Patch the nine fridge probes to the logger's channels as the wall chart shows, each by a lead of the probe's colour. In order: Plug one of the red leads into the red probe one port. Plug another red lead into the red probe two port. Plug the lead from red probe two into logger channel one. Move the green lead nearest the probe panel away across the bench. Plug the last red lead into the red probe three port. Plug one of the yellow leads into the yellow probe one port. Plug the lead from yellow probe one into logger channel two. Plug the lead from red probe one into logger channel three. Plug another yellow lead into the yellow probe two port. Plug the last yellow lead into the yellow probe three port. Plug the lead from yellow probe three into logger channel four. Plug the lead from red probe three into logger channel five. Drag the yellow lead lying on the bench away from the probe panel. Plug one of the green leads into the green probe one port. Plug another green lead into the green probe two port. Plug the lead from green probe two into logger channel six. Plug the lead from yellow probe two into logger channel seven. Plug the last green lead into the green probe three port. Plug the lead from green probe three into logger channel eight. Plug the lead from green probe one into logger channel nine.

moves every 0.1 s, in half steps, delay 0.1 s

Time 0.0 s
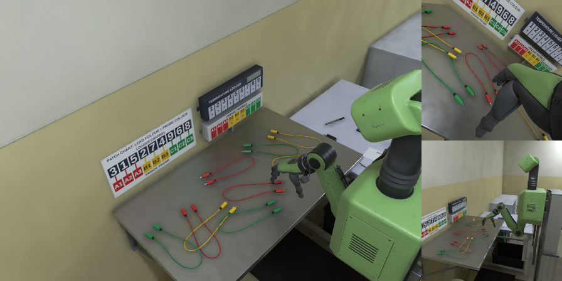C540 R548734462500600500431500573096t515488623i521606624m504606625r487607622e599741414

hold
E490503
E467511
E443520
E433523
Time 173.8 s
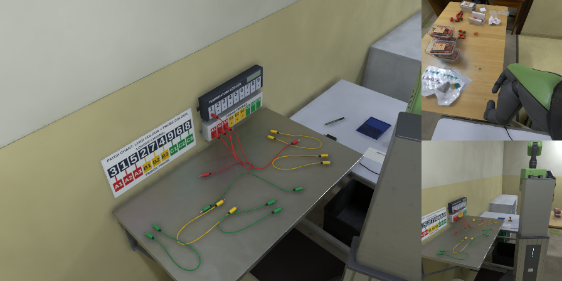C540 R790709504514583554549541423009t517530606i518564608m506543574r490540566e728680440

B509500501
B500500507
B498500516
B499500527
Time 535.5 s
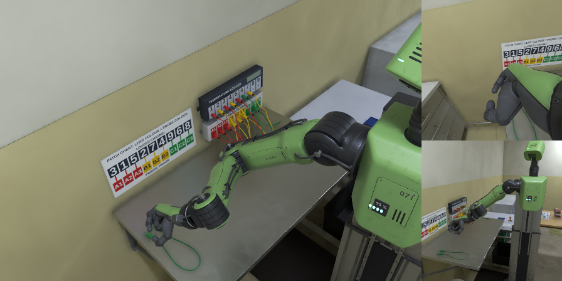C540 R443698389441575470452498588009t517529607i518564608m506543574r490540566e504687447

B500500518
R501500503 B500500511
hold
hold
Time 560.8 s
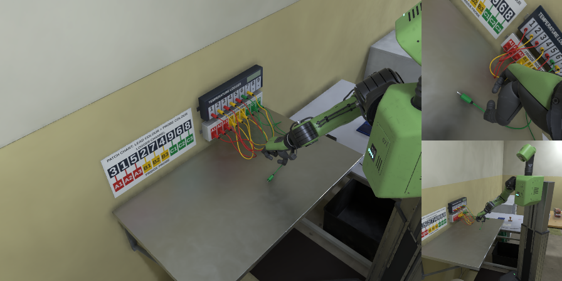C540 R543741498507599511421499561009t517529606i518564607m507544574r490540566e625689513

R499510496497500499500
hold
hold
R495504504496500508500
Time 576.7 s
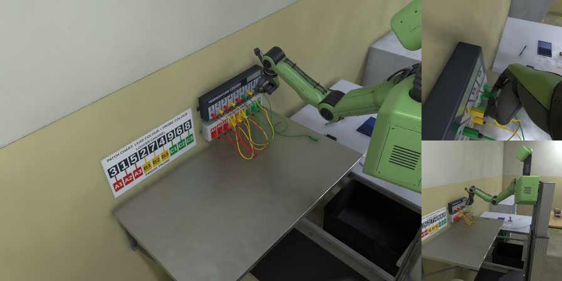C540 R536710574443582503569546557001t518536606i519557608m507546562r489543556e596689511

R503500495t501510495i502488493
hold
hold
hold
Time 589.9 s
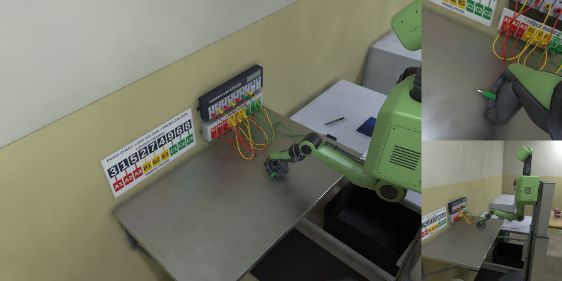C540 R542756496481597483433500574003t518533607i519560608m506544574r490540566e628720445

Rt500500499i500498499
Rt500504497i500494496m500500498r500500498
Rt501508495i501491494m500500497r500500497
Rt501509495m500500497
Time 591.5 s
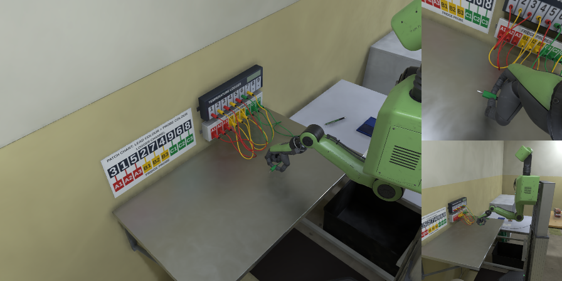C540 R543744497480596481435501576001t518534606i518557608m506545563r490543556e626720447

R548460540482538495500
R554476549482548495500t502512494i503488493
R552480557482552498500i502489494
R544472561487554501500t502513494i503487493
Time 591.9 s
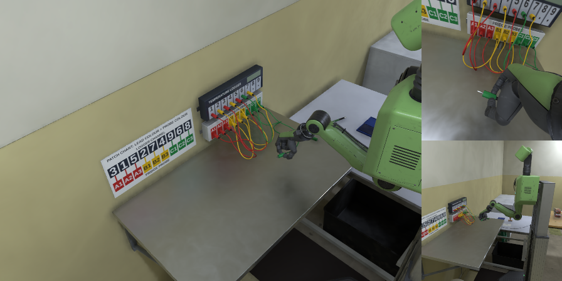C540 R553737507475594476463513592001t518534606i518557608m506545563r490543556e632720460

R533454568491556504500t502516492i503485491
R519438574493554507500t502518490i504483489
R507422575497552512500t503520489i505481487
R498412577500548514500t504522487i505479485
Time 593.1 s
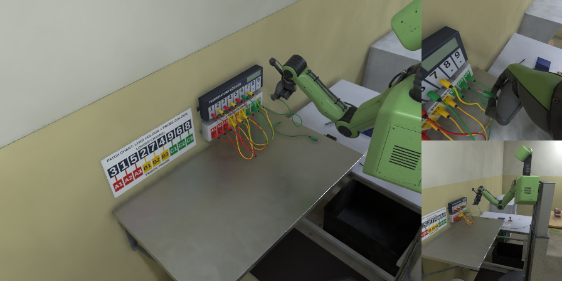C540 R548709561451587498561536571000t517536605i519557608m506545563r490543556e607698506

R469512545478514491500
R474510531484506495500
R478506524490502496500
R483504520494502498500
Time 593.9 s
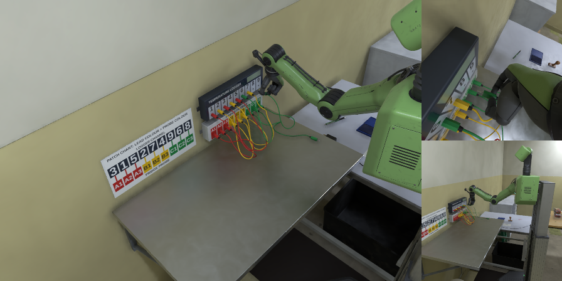C540 R541711569455588488567542561001t518535606i519557608m506545562r490544555e595687512

hold
Rm500500501r500500501
hold
R500500500
R498500503
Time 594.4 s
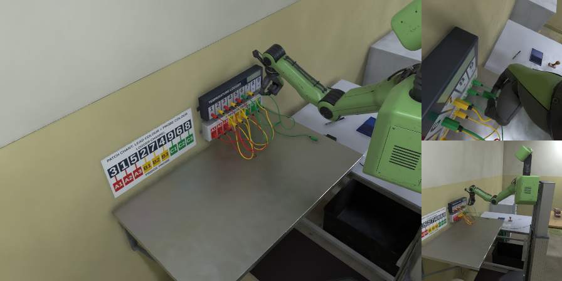C540 R541711569455588489567542561002t518534606i518557608m506546562r490544555e595687512

R492500509499502502500
R486500515499504502500
R483500515498504503500
R486500515497504501500
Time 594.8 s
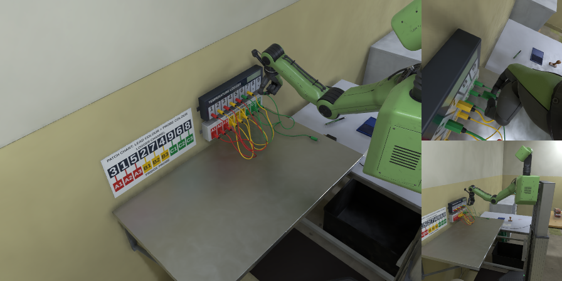C540 R539711572454588489568543559002t518534606i518557608m506546562r490544555e593684513

R487500513497504501500
R488500511499502502500
R492500509
R496500507
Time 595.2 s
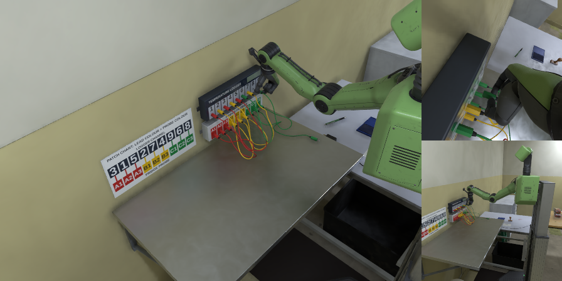C540 R536711574452587488568545557002t518534606i518557608m506546562r490544555e590680514

R497500505500502500500
R495500504
R495498504
R498500503500500500500
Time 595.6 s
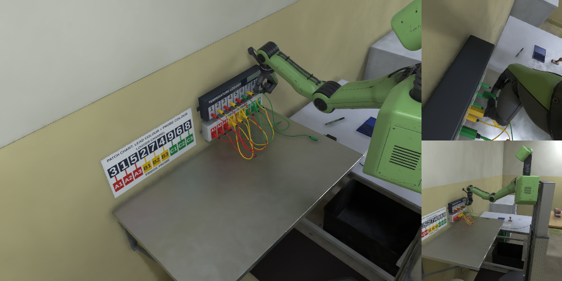C540 R535711575452587488569546557002t518534606i519557608m506546562r490544555e590679515

R498500503t502512494i502488492r500499500
Rt502515493i503486491
Rt502517491i501483488
Rt503519490i499482487
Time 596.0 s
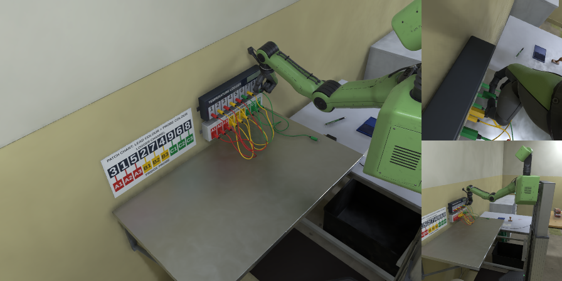C540 R535712576452587488569546556001t517535606i522557608m506546562r490543555e589679515

Rt504517490i502483488
Rt504513494i502487492m500500499r500501499
Rt504510496i502489494
Rm500499500
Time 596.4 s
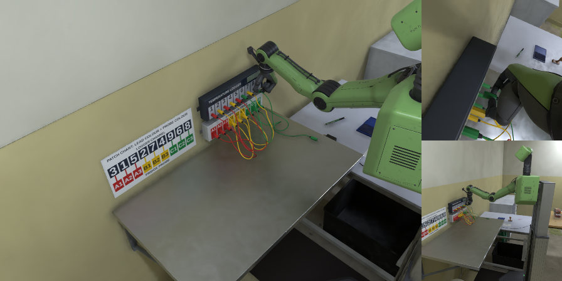C540 R535711576452587488568546557001t517535606i519557608m506546562r490544555e589679515

R496500502500500500500t503512494i501488492m500500501r500500501
R490496508t503514492i500485490m500500501
R484494511499500502500t503517491i498483488
R482492510t504518490i498481486
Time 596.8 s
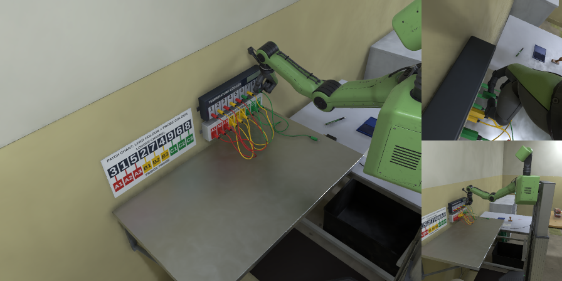C540 R535711576452587487569547556001t517535605i521557608m506545562r490544555e588677515

R486498510t505520488
R487498513501498503500t506522487i505478484
R486498515
R483498515
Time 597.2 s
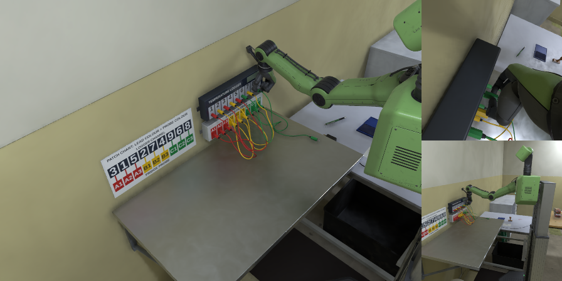C540 R533711577451586487568547556001t516536605i519557608m506545562r490544556e587675516

R483498515t505522487
hold
hold
R485498512
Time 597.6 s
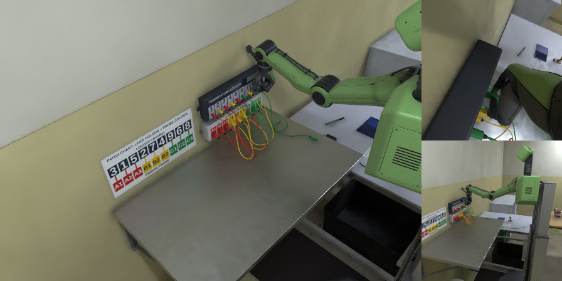C540 R533711577451586487568548555000t513536605i518557608m506545562r490544556e587674516

hold
R489498510
R497498505
R499500502501500498500t505512494i503486493
R499500502t500501499i500498499
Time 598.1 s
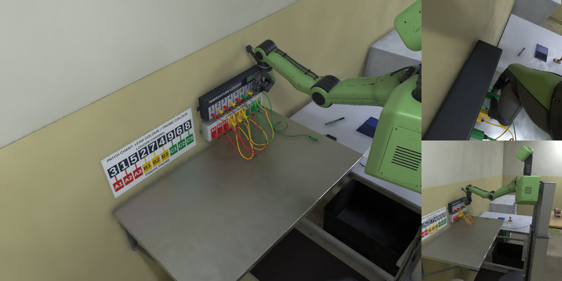C540 R533711577451586487568547556000t513536605i518557608m506545562r490544556e587676516

Rt499499500i500501500
Rt499497501i500502499
R500500504t500496501i500502499
R501500503t500496500i500502499
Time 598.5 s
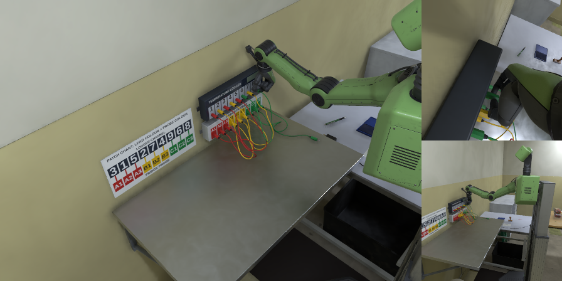C540 R533711578451586487568547556004t512534606i518561608m506545562r490544556e587675516

Rt500497499i500502500
Rt503499500i500503500m500499505r500498504
R503500495t504500501m500498507r500499505
R509500489501498498500t504500501m500499508r500499505
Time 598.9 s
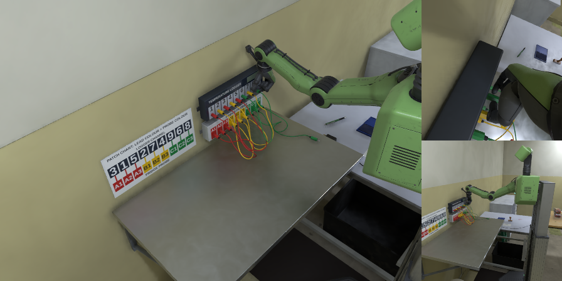C540 R533711578451586487568547556008t514530605i518563608m506544565r490542558e588676516

R515502484504498498500m500500506r500499505
R515502481504498498500m500500505r500499504
R512502481r500498504
Rt501499500
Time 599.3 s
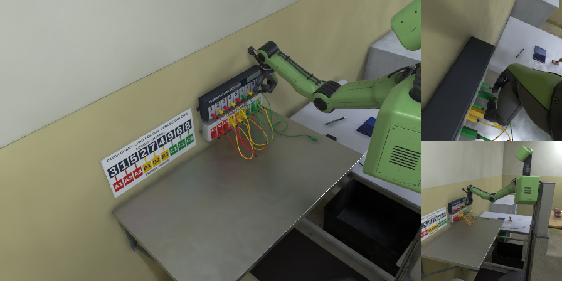C540 R536711575452587488568545557009t517530606i518564608m506544573r490541564e591681514

hold
hold
R500498500t500505500i500495500
hold
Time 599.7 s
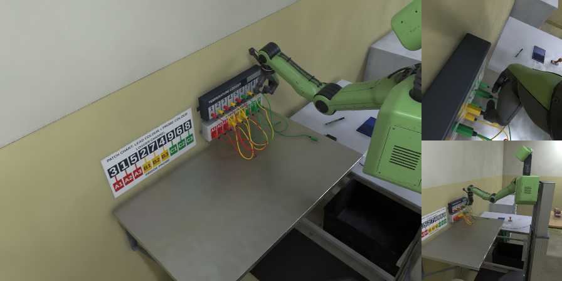C540 R536711574453587488568545557009t517530606i518564608m506543574r490540566e591681514

Ri500495500
Ri501495500
Rt500501500i501495500
Rt500501500i500495500
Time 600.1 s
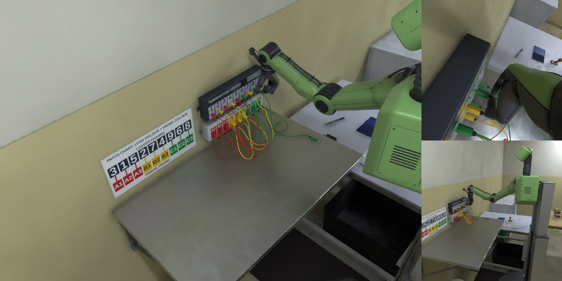C540 R536711574453587488568545557001t517535606i519558608m506543574r490540566e591681514

Rt500502500i500495499
Rt500503500i500495499
Rt500503500i500499500
Rt501502498i501497498
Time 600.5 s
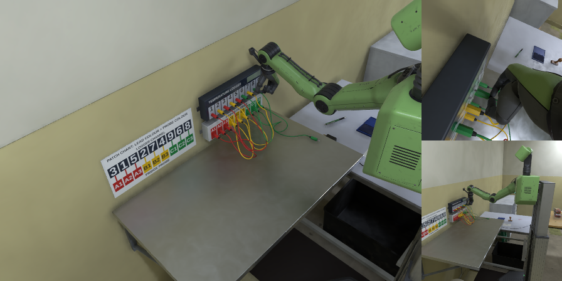C540 R537711574453587488568545557000t517536607i519553608m506543574r490540566e591681514

Rt502512493i503487492m500500498r500501498
Rt503520486i505480485m500500497r500500497
R497500501t503523484i505479483m500500497
R495500504i505479483m500500497r500500497
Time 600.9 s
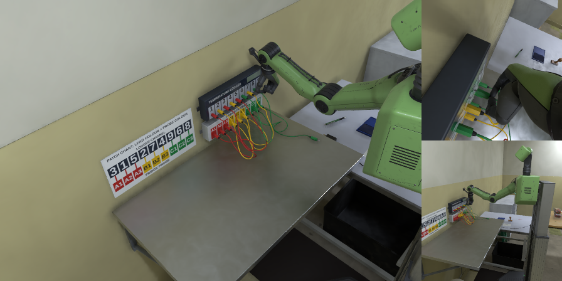C540 R536711574453587488568545557000t517537606i519552608m506543572r490540563e591681514

R493498507t504523484i505479483m500500497r500500497
R490498508m500500497
R488498511501500503500t504523483i505478482m500500497r500501497
R487498513
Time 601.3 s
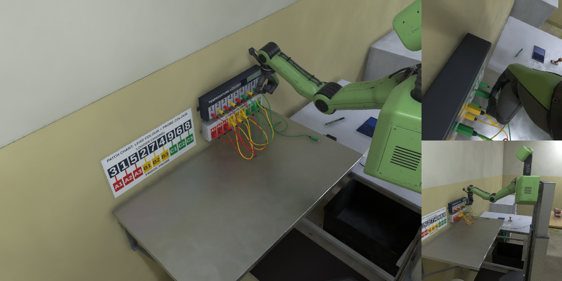C540 R536711574453587487568545557000t517538606i519552608m507544568r490540560e590680514

R485498516t505523483m500500497r500501497
R484496518
R482496517501498503500
Ri506477481m500501498r500501499
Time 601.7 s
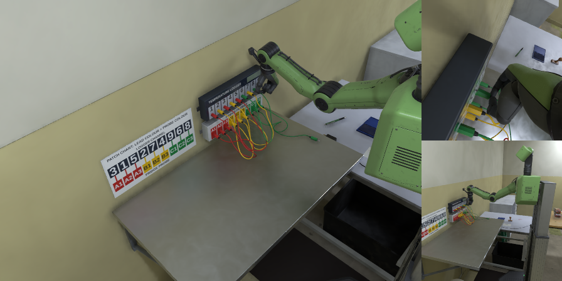C540 R535711575452587488568546557000t516539606i519552608m507544565r490541557e589679515

R488500511
hold
hold
R494500506502500501500
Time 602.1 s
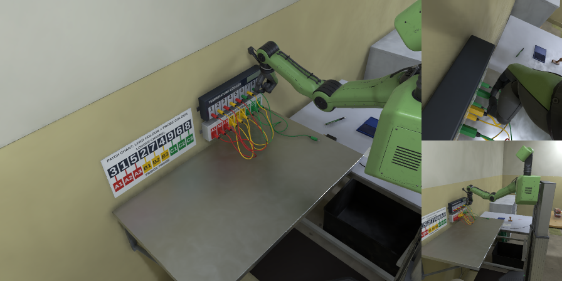C540 R535711575452587487568546557000t516539606i519552608m507545563r490542556e589678515

R500500500503500499500
R504500498
R502500497r500501500
R502498497t504517489i504485488m500500502r500500502
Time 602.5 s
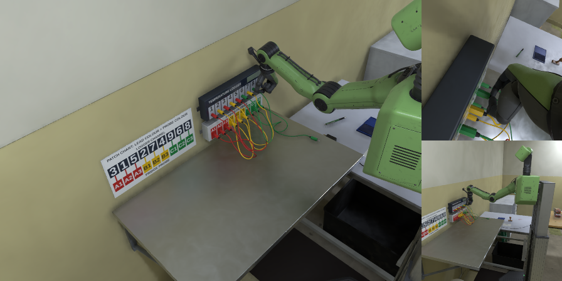C540 R535711575452587488568545557000t516539606i519552608m507545563r490542556e590680514

Rt502504498i501500496m500500504r500499505
Rt501493501i499511499m500500507r500497509
Rt501490502i499512500m500499505
R503500499t500489502i498511501m499500506r500499505
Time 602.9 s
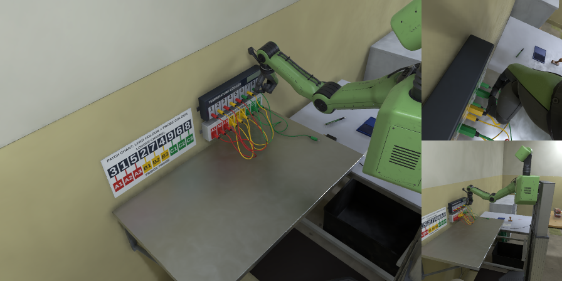C540 R535711574452587488568545558000t518536606i519558607m507544569r490540563e590680514

Rt500496500i499504501m500500505
Rt500500499m500500504
Ri500499500
Ri500499500
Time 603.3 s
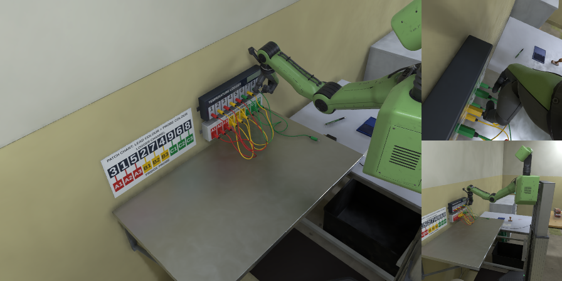C540 R536711575452587488568545558010t518530607i518565608m506544574r490540566e591681514

R498500499
R498500499
hold
R501498498
R510486499501500498500
R520474498504500498500
R528470497509500501500
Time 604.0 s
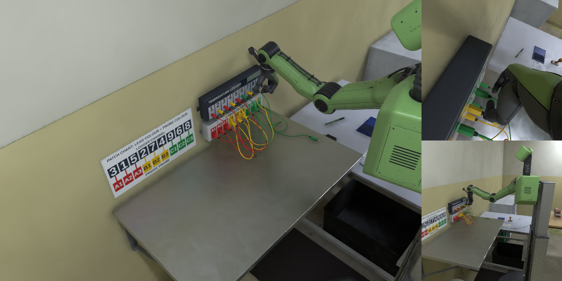C540 R537709574453587489568544558009t518530607i518565608m506544574r490540566e592681515

R533476493513500501500
R543484499523496505500
R553492510536492506500
R559500537545488507500
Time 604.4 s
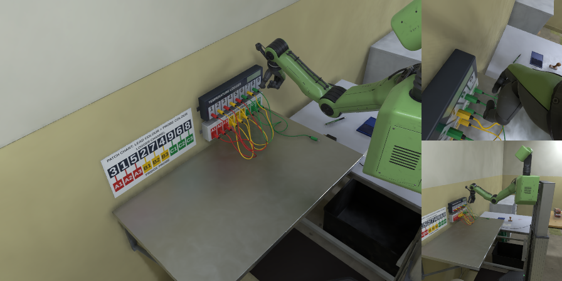C540 R545705575451587500567538565009t518530607i518565608m506544574r490540566e603690513

R561504565552482504500
R555504578554478501500
R550500574552474500500
R544490566552472497500
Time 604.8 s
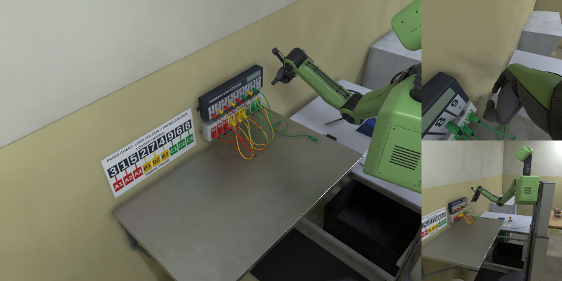C540 R557705589447581524555512582009t518530607i518565608m506544574r490540566e624695514

R540484556550470496500
R536480544548468492500
R531478534546466491500
R524474522543462492500
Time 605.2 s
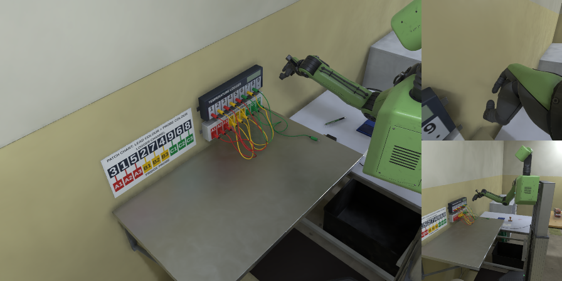C540 R565701600443573539535479591009t518530607i518565608m506544574r490540566e642693515

R519474512541460491500
R512474500540458490500
R508476491538456489500
R504478479535454489500
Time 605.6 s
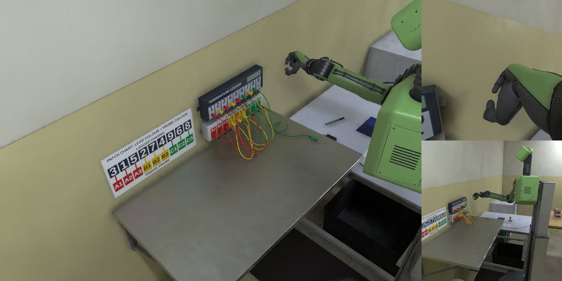C540 R568696602436565542506450586009t518530607i518565608m506544574r490540566e657687516

R501482468533454490500
R501486458531452489500
R501488451528450489500
R500492443525452490500
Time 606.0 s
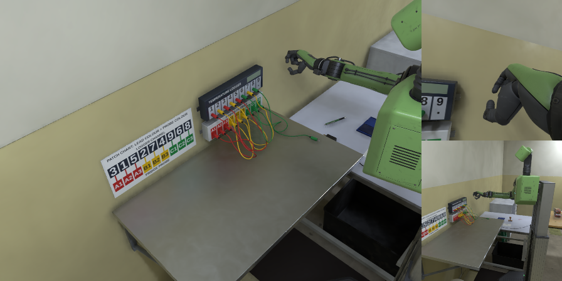C540 R568692594429562534474432568009t518530607i518565608m506544574r490540566e668677518

R501494442521454490500
R502498452516462494500
R504498464509474496500
R503500481504486498500
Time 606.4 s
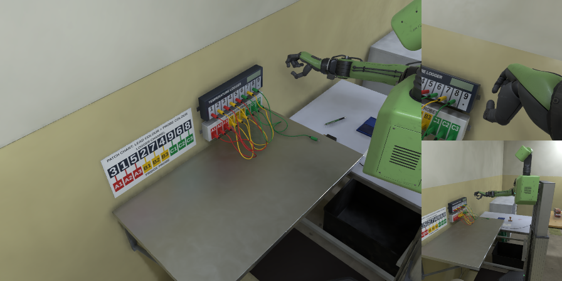C540 R568692583424562521452426547009t518530607i518565608m506544574r490540566e673670519

hold
hold
R500498500500500500500
R500500500
R500506500
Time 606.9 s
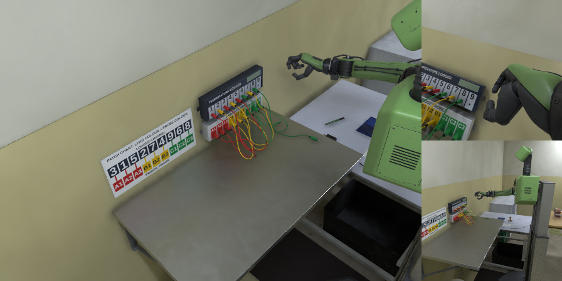C540 R569692582424563518449426544009t518530607i518565608m506544574r490540566e674669519

R500516500e500516500
R500526500e501526503
R499536502e500538500
R499546502e498546499
